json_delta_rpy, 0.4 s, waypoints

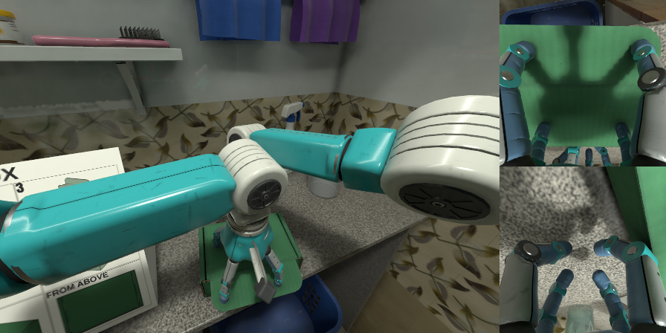R 544 -43 47, 11 23 -97, -33 93 18, 35, tips 0 -24 123, 24 0 123, 0 24 123, -24 0 124. L 379 -57 71, 15 1 -99, -73 67 -10, 120, tips 0 67 125, 66 0 124, 0 -66 123, -66 0 123. Base. Head -12 30. Camera 164 -19 402, 85 -18 -50, -21 -98 0

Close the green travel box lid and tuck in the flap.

{"right": {"position": {"x": 0.7, "y": 0.0, "z": -0.5}, "rotation": {"roll": 0.0, "pitch": 0.1, "yaw": 0.0}, "thumb": {"thumb_x": 0.0, "thumb_y": -0.1, "thumb_z": -0.2}, "index": {"index_x": 0.6, "index_y": 0.0, "index_z": 0.0}, "middle": {"middle_x": 0.0, "middle_y": 0.5, "middle_z": 0.1}, "ring": {"ring_x": 0.1, "ring_y": 0.0, "ring_z": 0.0}}, "left": {"position": {"x": 5.3, "y": 2.0, "z": -6.4}, "rotation": {"roll": 0.4, "pitch": -6.7, "yaw": -0.3}, "grip": 0.99, "thumb": {"thumb_x": 0.0, "thumb_y": 4.2, "thumb_z": -7.0}, "index": {"index_x": 1.7, "index_y": 0.0, "index_z": -2.1}, "middle": {"middle_x": 0.0, "middle_y": -0.3, "middle_z": 0.5}, "ring": {"ring_x": 0.1, "ring_y": 0.0, "ring_z": 0.8}}, "base": {"forward": -0.1, "left": 0.0, "turn_left": 0.0}}
